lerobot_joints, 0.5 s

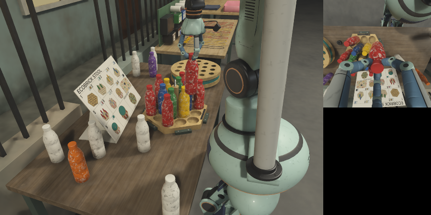R joints 45 -12 130 6 58 -109, 208 -201 377, 0 1 -100, 49 87 0, 24, tips 0 -20 145, 17 10 145, -17 10 145. Torso joints 298. Base. Camera 2 716 724, 30 -79 -54, -94 -33 -4
{"j1.pos": 45.5, "j2.pos": -11.8, "j3.pos": 129.7, "j4.pos": 5.5, "j5.pos": 58.0, "j6.pos": -109.0, "grip.pos": 17, "thumb_x.pos": 0.0, "thumb_y.pos": -19.9, "thumb_z.pos": 145.3, "index_x.pos": 17.1, "index_y.pos": 10.3, "index_z.pos": 144.7, "middle_x.pos": -17.5, "middle_y.pos": 10.0, "middle_z.pos": 144.7, "t1.pos": 298.1, "forward.pos": 0.0, "left.pos": 0.0, "turn_left.pos": 0.0}

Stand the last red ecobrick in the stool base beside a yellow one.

{"j1.pos": 51.0, "j2.pos": -8.2, "j3.pos": 125.0, "j4.pos": 5.2, "j5.pos": 59.3, "j6.pos": -114.3, "grip.pos": 7, "thumb_x.pos": 0.0, "thumb_y.pos": -5.6, "thumb_z.pos": 138.5, "index_x.pos": -0.2, "index_y.pos": -0.1, "index_z.pos": 135.0, "middle_x.pos": -0.3, "middle_y.pos": -0.2, "middle_z.pos": 135.0, "t1.pos": 298.2, "forward.pos": 0.0, "left.pos": -0.1, "turn_left.pos": 0.0}
